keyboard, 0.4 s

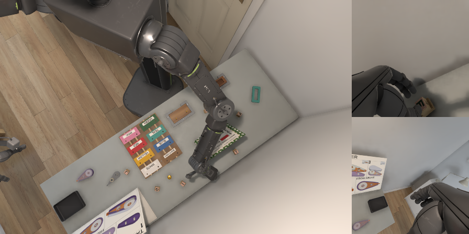R -462 598 -48, 0 100 0, -42 0 -91, 81, tips 13 -10 103, 18 89 104, 3 90 105, -11 90 102, -24 88 86. L 176 1113 -145, 0 100 0, -80 0 60, 20, tips 13 -26 103, 19 -58 105, 5 -59 104, -8 -34 55, -18 -33 49. Base. Camera 1162, 1 99 14, 100 -1 0

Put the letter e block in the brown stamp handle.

L> f17 s1 z10 thumb -1 0 1 index -1 0 0 ring 0 0 -1 little -1 0 0
